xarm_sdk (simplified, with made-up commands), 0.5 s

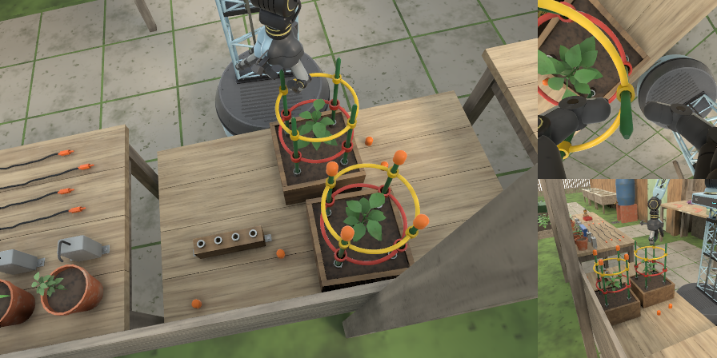R 590 61 385, -1 -3 -100, -67 -74 3, 35, tips 0 -30 158, 30 123 159, 0 28 160, -30 124 157. Base. Camera 1237 57 1158, -43 -6 -90, 8 99 -11
arm.set_servo_cartesian([589.9, 61.1, 384.8, 178.3, -0.6, -42.4])
arm.set_gripper_position(195)
arm.move_thumb(0.0, -30.2, 157.8)
arm.move_index(30.3, 123.1, 158.5)
arm.move_middle(0.0, 28.0, 159.7)
arm.move_ring(-30.3, 124.1, 157.3)
base.move(0.0, 0.0, 0.0)

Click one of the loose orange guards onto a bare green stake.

arm.set_servo_cartesian([590.1, 61.1, 458.3, 178.1, -0.6, -42.4])
arm.set_gripper_position(194)
arm.move_thumb(0.0, -30.7, 157.8)
arm.move_index(30.3, 125.7, 155.9)
arm.move_ring(-30.3, 123.8, 157.5)
